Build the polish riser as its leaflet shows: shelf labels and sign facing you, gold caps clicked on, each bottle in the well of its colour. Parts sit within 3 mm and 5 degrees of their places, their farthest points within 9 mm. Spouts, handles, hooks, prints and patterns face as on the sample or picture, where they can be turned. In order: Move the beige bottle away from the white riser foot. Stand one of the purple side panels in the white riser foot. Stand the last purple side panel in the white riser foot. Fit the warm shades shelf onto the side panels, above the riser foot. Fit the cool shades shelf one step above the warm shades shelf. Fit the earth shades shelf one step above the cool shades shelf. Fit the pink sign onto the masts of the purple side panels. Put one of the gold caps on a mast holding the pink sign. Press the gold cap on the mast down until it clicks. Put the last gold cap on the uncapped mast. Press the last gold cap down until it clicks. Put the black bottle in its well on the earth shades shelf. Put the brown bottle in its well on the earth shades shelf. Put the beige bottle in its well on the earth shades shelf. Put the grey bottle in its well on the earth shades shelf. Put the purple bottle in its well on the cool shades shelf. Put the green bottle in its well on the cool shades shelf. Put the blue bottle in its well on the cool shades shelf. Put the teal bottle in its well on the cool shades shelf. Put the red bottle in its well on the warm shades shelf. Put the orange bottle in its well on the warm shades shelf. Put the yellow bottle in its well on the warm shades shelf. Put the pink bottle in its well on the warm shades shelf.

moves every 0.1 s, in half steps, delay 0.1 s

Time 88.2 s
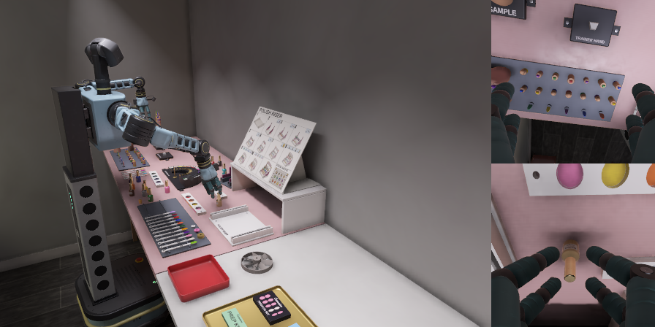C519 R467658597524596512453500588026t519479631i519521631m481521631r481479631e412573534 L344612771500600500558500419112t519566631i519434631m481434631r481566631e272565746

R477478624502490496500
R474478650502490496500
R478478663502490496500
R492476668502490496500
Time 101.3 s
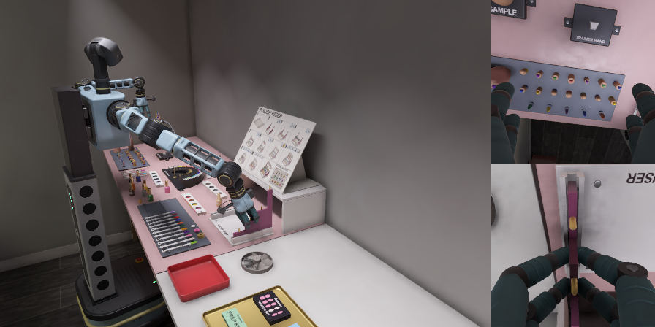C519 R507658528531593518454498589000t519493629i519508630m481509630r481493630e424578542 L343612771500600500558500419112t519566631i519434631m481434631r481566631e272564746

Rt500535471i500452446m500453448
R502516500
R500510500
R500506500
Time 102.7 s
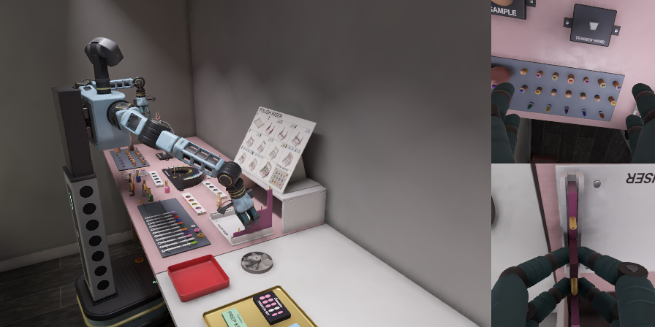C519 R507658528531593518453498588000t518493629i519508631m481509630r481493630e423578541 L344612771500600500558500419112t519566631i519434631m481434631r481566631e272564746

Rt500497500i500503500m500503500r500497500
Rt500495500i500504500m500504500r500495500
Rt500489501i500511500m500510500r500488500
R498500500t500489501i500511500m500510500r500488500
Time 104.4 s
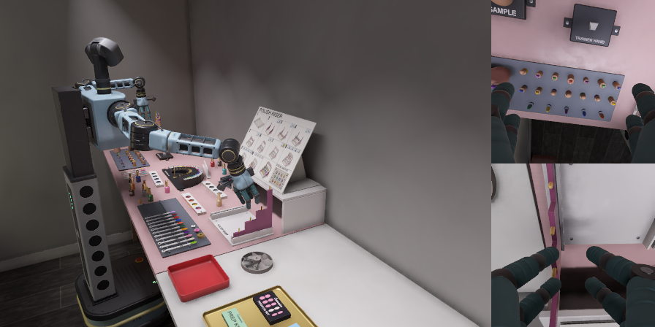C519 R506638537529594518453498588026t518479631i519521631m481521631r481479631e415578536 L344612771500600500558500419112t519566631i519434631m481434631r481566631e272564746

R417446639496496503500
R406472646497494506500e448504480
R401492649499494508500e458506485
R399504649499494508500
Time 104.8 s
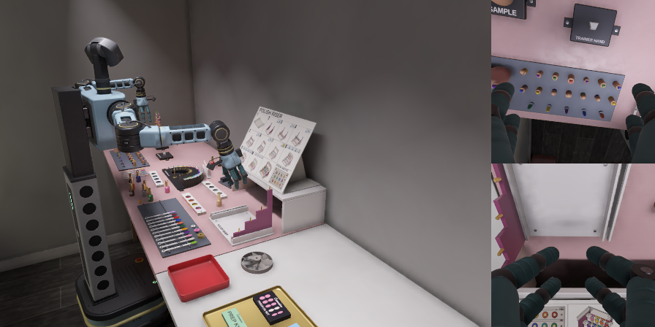C519 R493629558527595515451500587026t518479631i519521631m481521631r481479631e405577531 L344612771500600500558500419112t519566631i519434631m481434631r481566631e272564746

R403512651499494508500
R409514656499494508500
R420514662499494510500e544492515
R432512667499494510500e573492529
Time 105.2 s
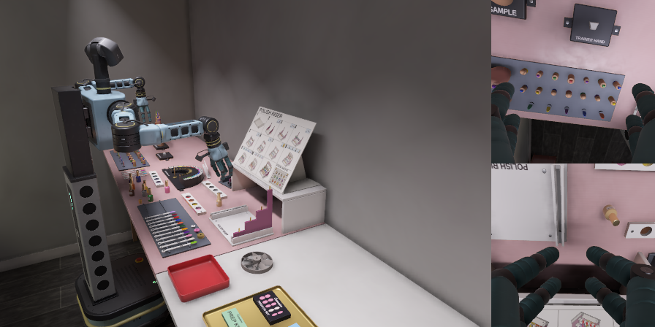C519 R479630582524596514449500586026t518479631i519521631m481521631r481479631e402577530 L344612771500600500558500419112t519566631i519434631m481434631r481566631e272564746

R447508671497494510500e601492548
R463504675497492510500
R481498677497492508500
R497494677497494508500
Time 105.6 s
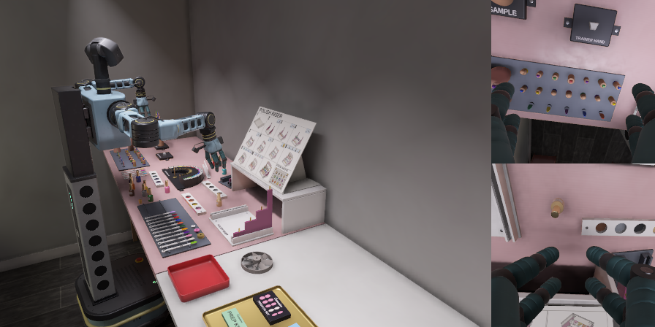C519 R471631610520597512446500584026t518479631i519521631m481521631r481479631e416575537 L344612771500600500558500419112t519566631i519434631m481434631r481566631e272564746

R513490675497494508500
R529488675497494508500
R544486670497494508500e597480663
R553488665497494506500e578480671
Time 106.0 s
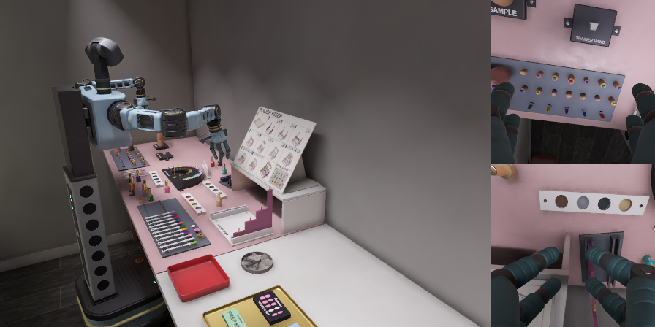C519 R475630637515598510444500583026t518479631i519521631m481521631r481479631e438572557 L344612771500600500558500419112t519566631i519434631m481434631r481566631e272564746

R561492659497494506500
R567502647497494506500
R566520617497494506500
R561538580495492505500
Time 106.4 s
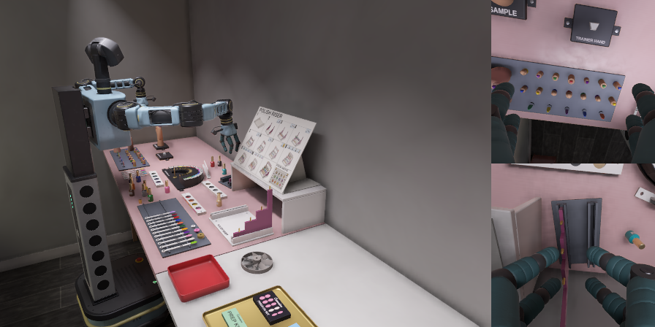C519 R485629662511599508441500581026t518479631i519521631m481521631r481479631e449570584 L344612771500600500558500419112t519566631i519434631m481434631r481566631e271563746

R553558531496492503500
R542570489498494504500
R530566465498496502500
R519552460500498502500
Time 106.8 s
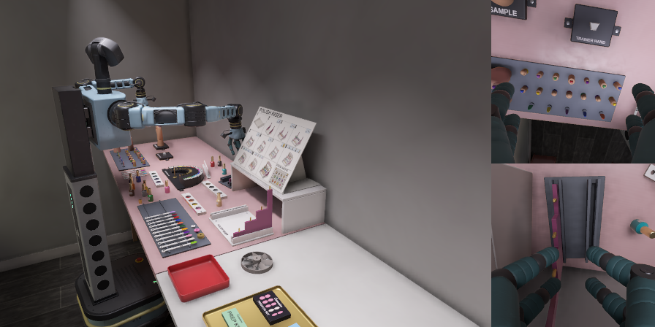C519 R493638668507600506438500579026t518479631i519521631m481521631r481479631e450573599 L344613771500600500558500419112t519566631i519434631m481434631r481566631e271563746

R510532471
hold
hold
hold
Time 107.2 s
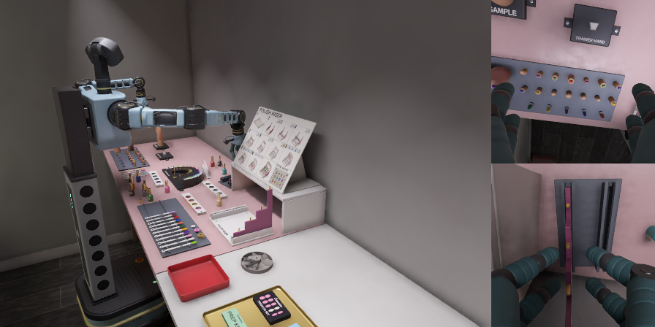C519 R495643664507600506438500578026t518479631i519521631m481521631r481479631e450576597 L344612771500600500558500419112t519566631i519434631m481434631r481566631e271563746

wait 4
R498500496
hold
hold
hold
R498522498
R498546498
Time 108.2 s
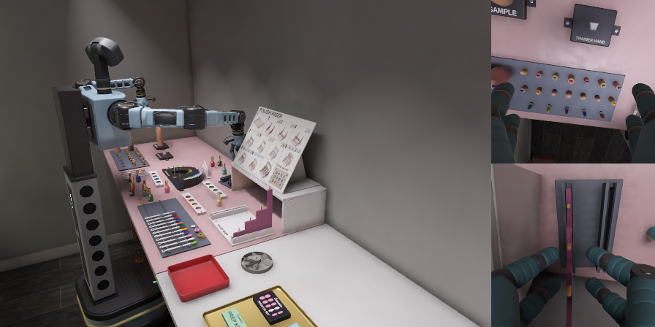C519 R495643663507600506438500578026t518479631i519521631m481521631r481479631e450576597 L344612771500600500558500419112t519566631i519434631m481434631r481566631e271563746

R498562498
R500564496
R500558498
R498548498
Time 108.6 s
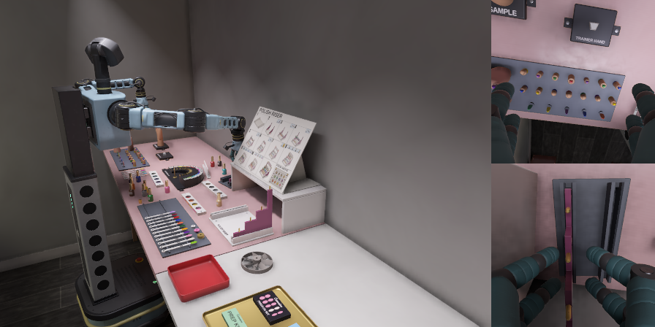C519 R495651663506600505438500578026t518479631i519521631m481521631r481479631e449580598 L344612771500600500558500419112t519566631i519434631m481434631r481566631e271563746

R498530498
R498516498
hold
hold
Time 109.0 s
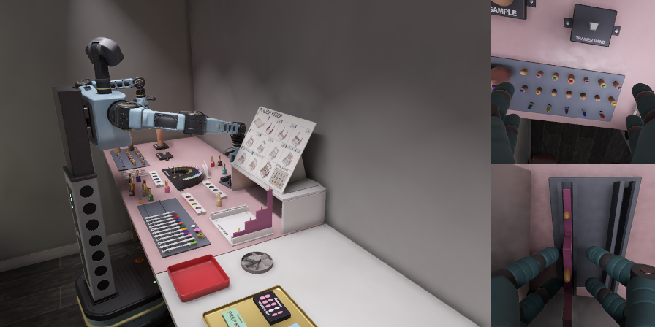C519 R495658663506600506438500578026t518479631i519521631m481521631r481479631e449583599 L344612771500600500558500419112t519566631i519434631m481434631r481566631e271563746

hold
R501498494t500504500i500495500m500496500r500505500
R503498490
R503498490t500504500i500495500
R503500492t500504500i500495500m500496500r500505500
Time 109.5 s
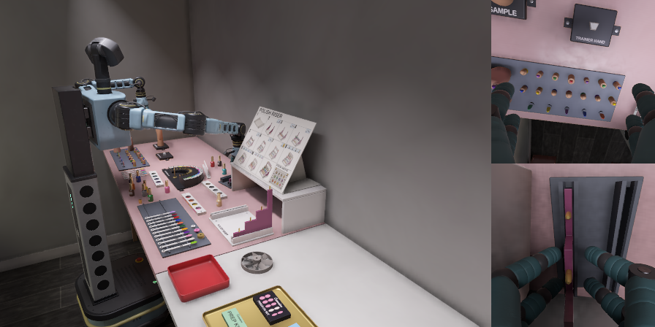C519 R496658663507600506438500578020t518482631i519518631m481518631r481482631e449583599 L344612771500600500558500419112t519566631i519434631m481434631r481566631e271563746

Rt500504500i500495500m500496500r500505500
Rt500504500i500495500m500496500r500505500
Rt500504500i500495500m500496500r500505500
Rt500504500i500495500m500496500r500505500
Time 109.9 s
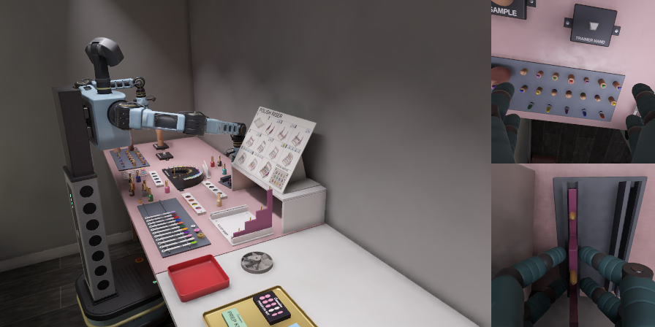C519 R496658662507600506438500578010t518486631i519512631m481514631r481487631e449583599 L344612771500600500558500419112t519566631i519434631m481434631r481566631e271563746

R498498498t500504500i500495500m500496500r500505500
Rt500504501i500500499m500496501r500499500
Rt500501500i500497499m500499500r500502499
Rt500516491i500473484m500476486r500526485
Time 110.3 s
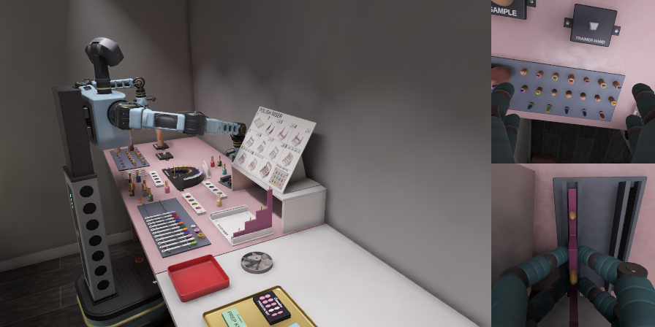C519 R496658662507600506438500578005t518490632i519511632m481511632r481489632e449583599 L344612771500600500558500419112t519566631i519434631m481434631r481566631e271563746

Rt500529479i500456463m500458465r500544464
Rt500537469i500450444m500452447r500549445
Rt500535470i500451445r500548446
Rt500534471
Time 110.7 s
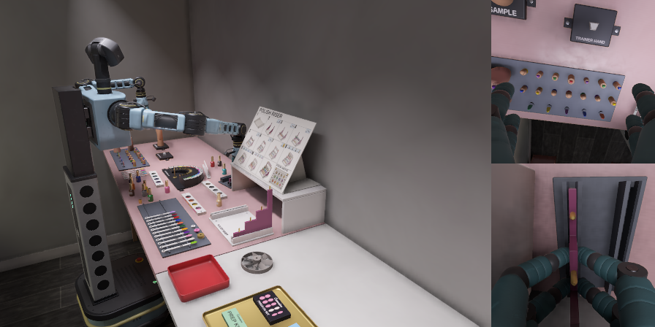C519 R496658662507600506438500578000t518493629i519509631m481509630r481493630e449583599 L344612771500600500558500419112t519566631i519434631m481434631r481566631e271563746

Rr500547447
Rt500534472
R498494498
R498474498
R498450498
R498436498
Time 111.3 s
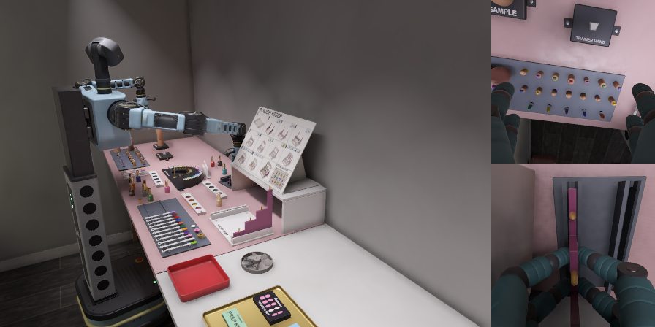C519 R496657662507600506438500578000t518493629i519508631m481509630r481493630e449582599 L344612771500600500558500419112t519566631i519434631m481434631r481566631e271563746

R498436498
R498454498
R498474498498500500500
hold
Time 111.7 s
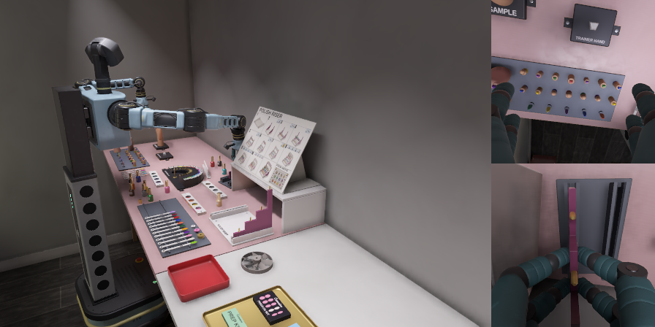C519 R496648662507600506438500578000t518493629i519508631m481509630r481493630e450579597 L344612771500600500558500419112t519566631i519434631m481434631r481566631e271563746

hold
hold
R486486486500502500500
R467474474502504500500
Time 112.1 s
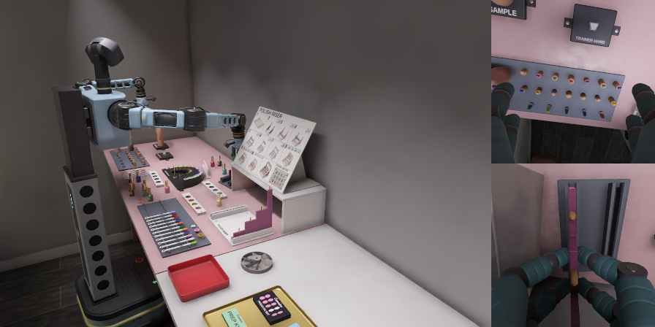C519 R496647662507600505438500578000t518493629i519508631m481509630r481493630e450578597 L344612771500600500558500419112t519566631i519434631m481434631r481566631e271563746

R436466450502506500500e496476417
R406468428502508500500e487474388
R380470409500508500500
R366472395500508502500
